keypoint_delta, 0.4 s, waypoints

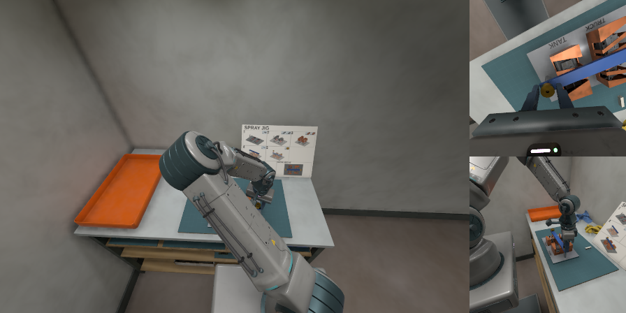R 106 702 420, 0 100 0, -93 0 37, 34. Base. Camera 1595, 0 69 73, 100 0 0

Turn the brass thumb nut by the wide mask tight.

R500499500504500514497500486 B500500500
